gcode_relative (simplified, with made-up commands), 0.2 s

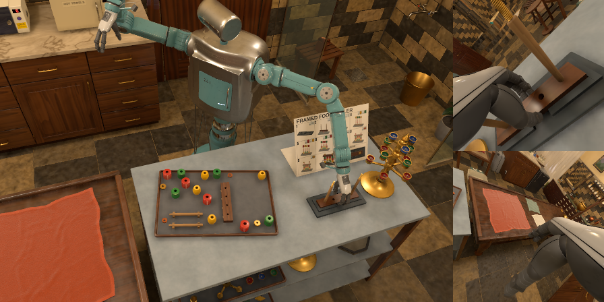R 445 -363 1315, 0 0 -100, 100 0 0, 96, tips 15 -12 123, 21 106 124, 4 106 125. L 277 779 835, 0 0 -100, -65 -76 0, 36, tips 16 -21 124, 24 -73 125, 6 -73 125. Base. Camera 1470 753 2281, -60 -29 -75, -51 86 7

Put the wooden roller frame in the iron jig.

T2 G91 G1 X0.0 Y0.0 Z0.0 A0.0 B0.0 C0.0 S36.8
T2 M100 (thumb) -1.0 14.0 3.0
T2 M100 (index) 0.9 -7.1 1.0
T2 M100 (middle) 0.0 -7.1 2.0
